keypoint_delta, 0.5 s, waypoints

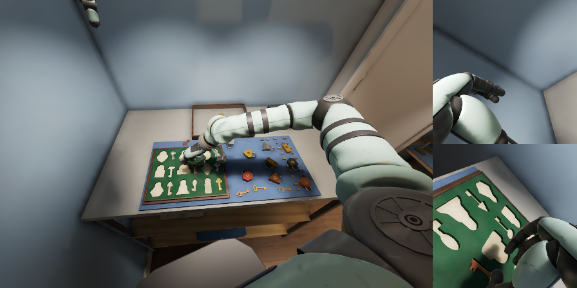R -71 512 336, 0 100 1, -100 0 -4, 15, tips 14 20 91, 14 59 92, 5 36 62. L -194 50 320, -18 98 7, 47 15 -87, 81, tips 13 10 103, 18 -89 104, 3 -90 105. Base. Head -22 45. Camera 565, 2 75 66, 100 -3 0

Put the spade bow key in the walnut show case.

R555477472497500519501500479t500500500i500500500m500500500 L500500500 B500500500
